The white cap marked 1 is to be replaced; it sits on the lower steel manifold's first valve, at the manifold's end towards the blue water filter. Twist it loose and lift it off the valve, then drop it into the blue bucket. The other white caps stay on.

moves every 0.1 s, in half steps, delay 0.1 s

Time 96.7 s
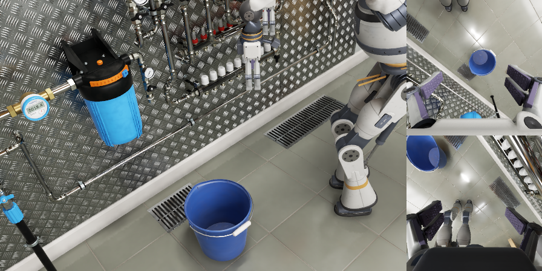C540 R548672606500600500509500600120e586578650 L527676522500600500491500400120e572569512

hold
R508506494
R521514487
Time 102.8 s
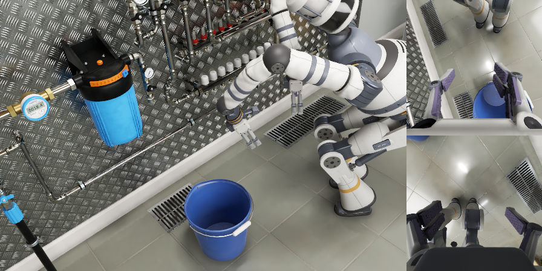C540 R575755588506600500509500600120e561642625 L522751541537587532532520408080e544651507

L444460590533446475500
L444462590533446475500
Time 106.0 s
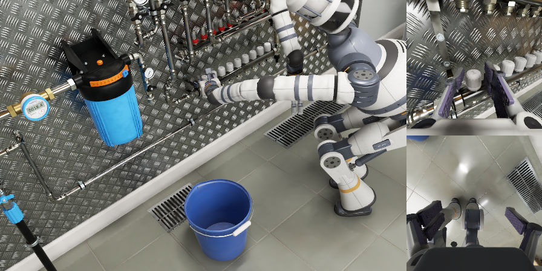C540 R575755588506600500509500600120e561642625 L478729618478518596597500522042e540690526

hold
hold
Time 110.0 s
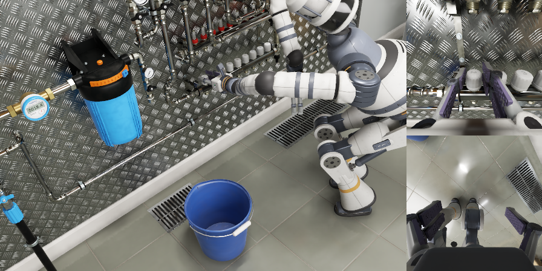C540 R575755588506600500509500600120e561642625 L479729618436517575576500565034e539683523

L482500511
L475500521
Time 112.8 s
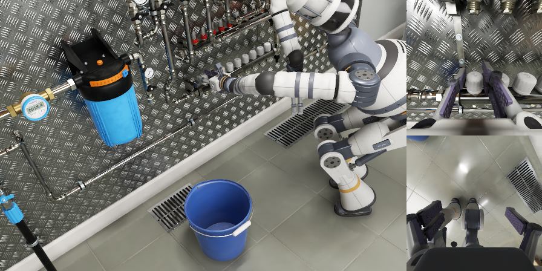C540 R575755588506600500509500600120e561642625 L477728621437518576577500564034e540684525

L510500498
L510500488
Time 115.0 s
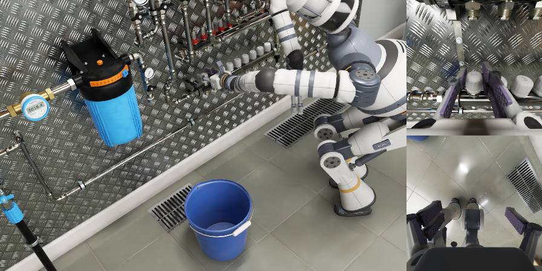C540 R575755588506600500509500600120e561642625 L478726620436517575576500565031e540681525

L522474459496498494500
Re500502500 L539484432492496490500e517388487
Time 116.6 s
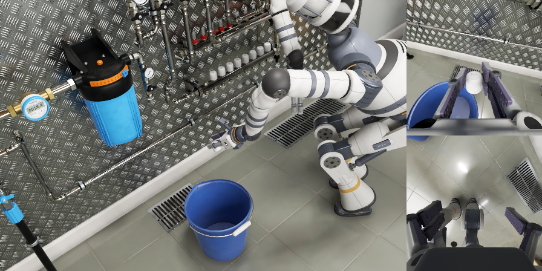C540 R575755588506600500509500600120e561642625 L485760536437561547557496582031e542662490

L492612402485488483500e493574470
L492620412487488483500e493584484
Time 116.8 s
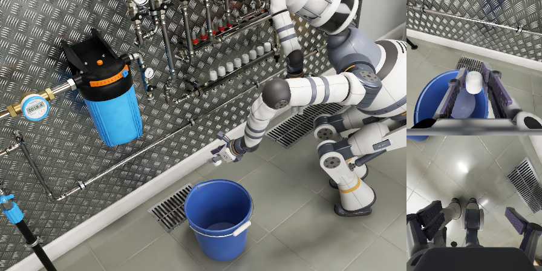C540 R575755588506600500509500600120e561642625 L484770526438567542554497584031e541668485

L493626424487488483500e494594494
L494626440487488483500
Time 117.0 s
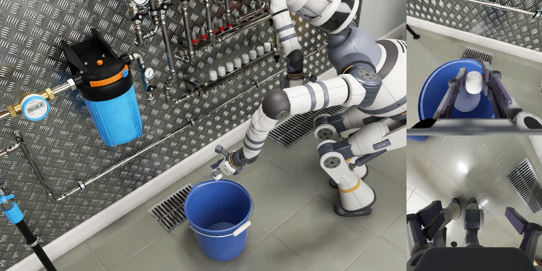C540 R575755588506600500509500600120e561642625 L484782517441572537550497586031e541676483

L496618454487488485500
L497602470488490488500
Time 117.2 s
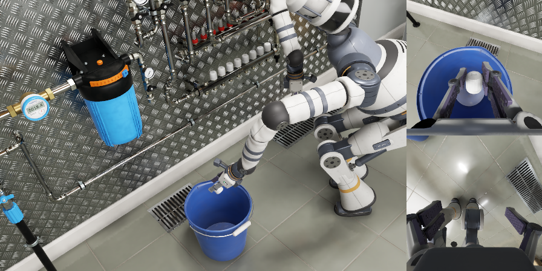C540 R575755588506600500509500600120e561642625 L483794511444577531547498588031e541686482

L499586480492492490500
L498558490494496494500
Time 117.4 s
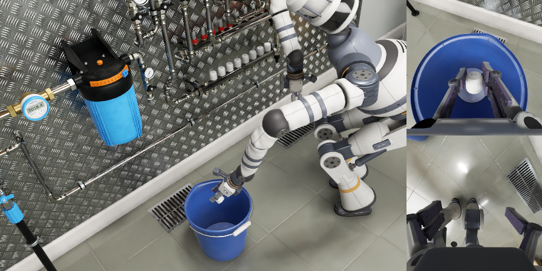C540 R575755588506600500509500600120e561642625 L483804508446580527544500590031e541695484

L498538496496498496500
L498518502
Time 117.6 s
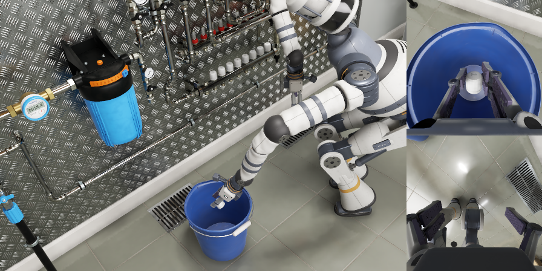C540 R575755588506600500509500600120e561642625 L483809507448582525543500590031e542701485

L498506502500498500500
L500500502
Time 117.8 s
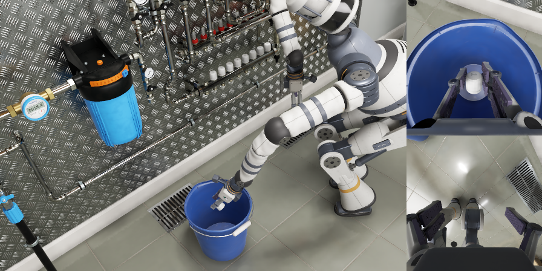C540 R575755588506600500509500600120e561642625 L483811507448582524543500590031e543704485

hold
hold
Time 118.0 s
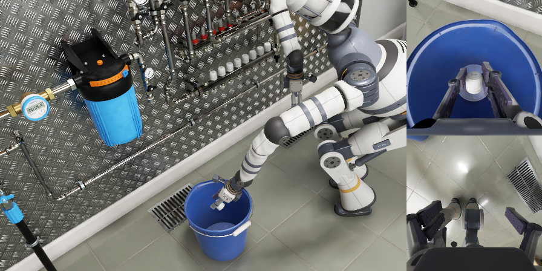C540 R575755588506600500509500600120e561642625 L483811507448582524542501591031e543703486

L500500500500500500540
L500500500500500500540
L500500500500500500540
L500500500500500500540
L500500500500500500540
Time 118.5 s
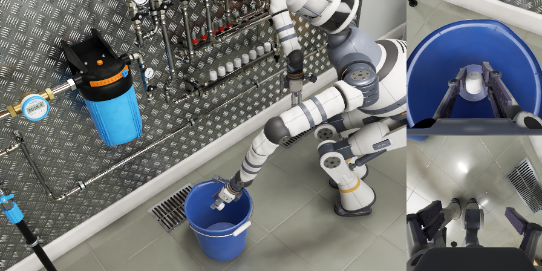C540 R575755588506600500509500600120e561642625 L483811507448582524542501591031e543704486

L500500500500500500539
hold
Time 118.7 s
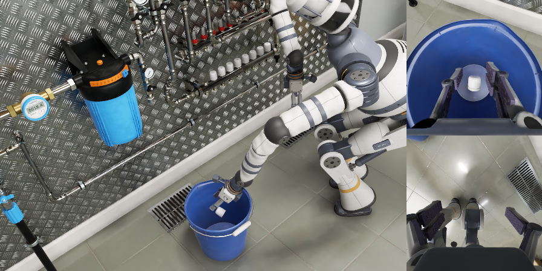C540 R575755588506600500509500600120e561642625 L483811507448582524542501591061e543704486

hold
hold
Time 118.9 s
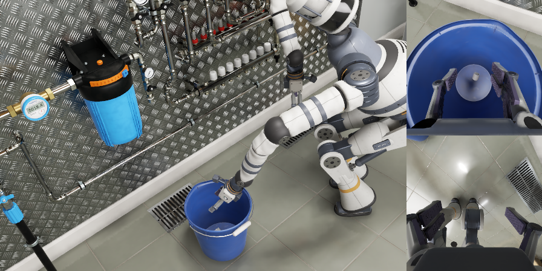C540 R575755588506600500509500600120e561642625 L483811507448582524542501591071e543704486

hold
hold
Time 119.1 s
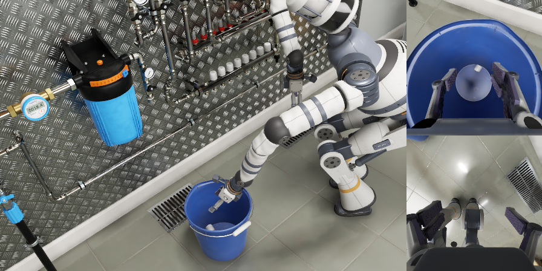C540 R575755588506600500509500600120e561642625 L483811507448582524542501591078e543704486

hold
hold
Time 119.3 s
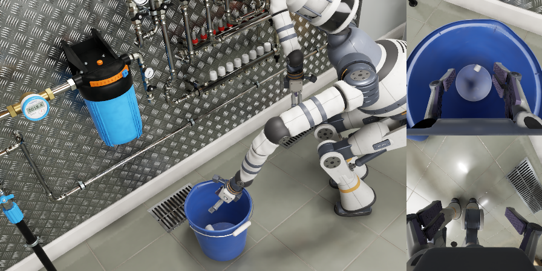C540 R575755588506600500509500600120e561642625 L483811507448582524542501591078e543704486

L500498500
hold
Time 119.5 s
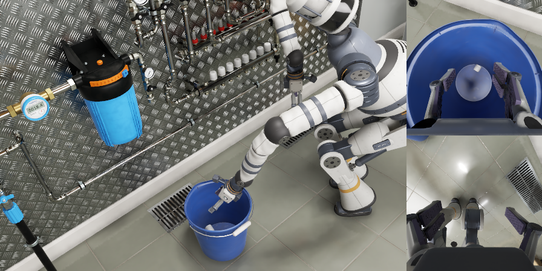C540 R575755588506600500509500600120e561642625 L483811507448582524542501591078e543704486

hold
L502494500
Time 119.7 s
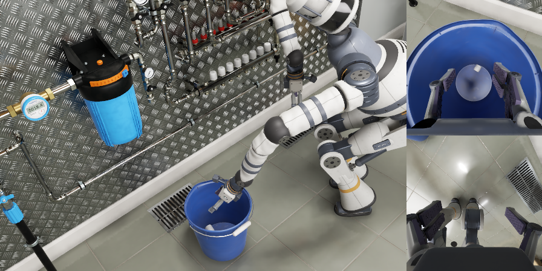C540 R575755588506600500509500600120e561642625 L483811507448582524542501591078e542703486

L504484498
L508468496
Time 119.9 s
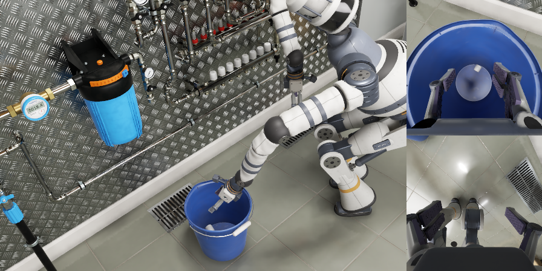C540 R575755588506600500509500600120e561642625 L483810507448582524542501591078e542703486

L512452494
L518434491
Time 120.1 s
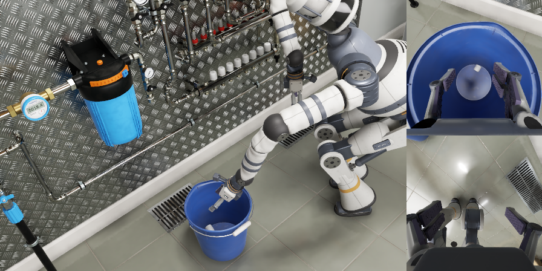C540 R575755588506600500509500600120e561642625 L484808507448582524542501591078e541699486

L524418489
L524414489
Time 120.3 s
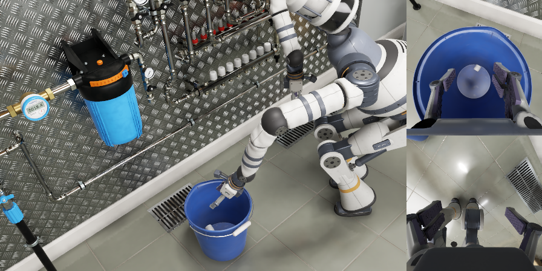C540 R575755588506600500509500600120e561642625 L485802506448582524542501591078e540692486

L522420489
L516438491
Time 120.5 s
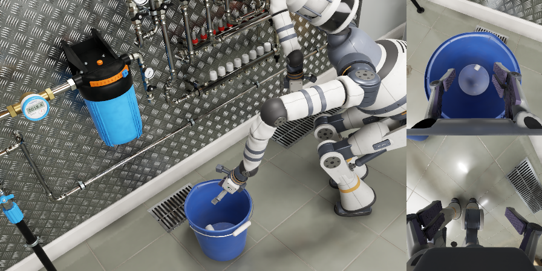C540 R575755588506600500509500600120e560642625 L488793505447582524542501591078e540682485

L512458494
L508476498
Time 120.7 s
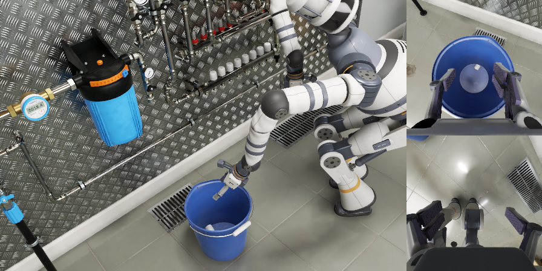C540 R575755588506600500509500600120e560642625 L490787504447582524542501591078e541675484

L504490500
hold
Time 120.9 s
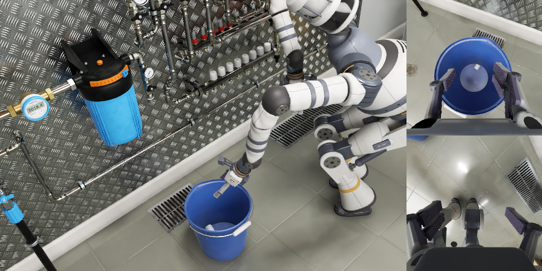C540 R575755588506600500509500600120e561642625 L491784503448582524542501591078e541673484

hold
hold
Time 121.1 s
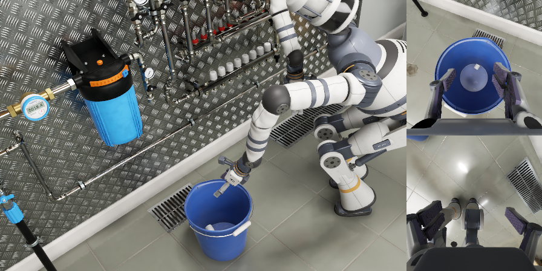C540 R575755588506600500509500600120e561642625 L491783503448582524542501591078e541672484

hold
hold
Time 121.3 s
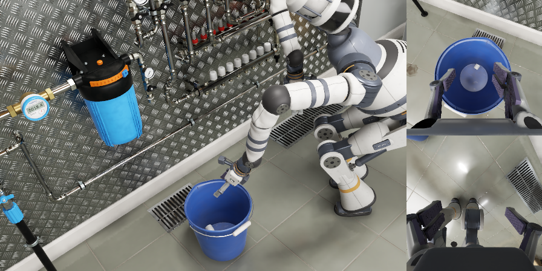C540 R575755588506600500509500600120e561642625 L491783503448582524542501591078e541672484

hold
hold
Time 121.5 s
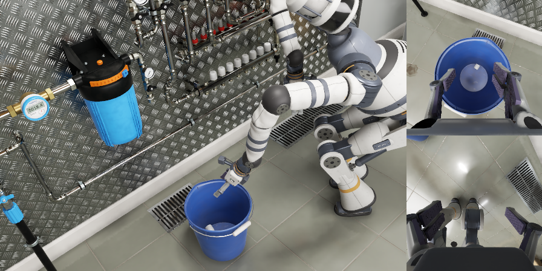C540 R575755588506600500509500600120e561642625 L491783503448582524542501591078e541672484

hold
hold
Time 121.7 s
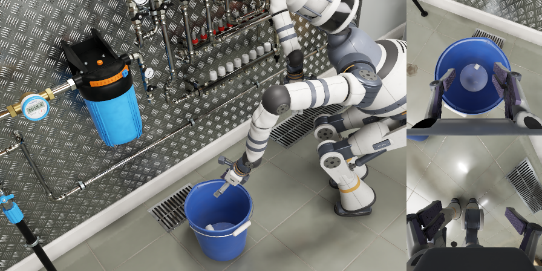C540 R575755588506600500509500600120e561642625 L491783503448582524542501591078e541672484

done
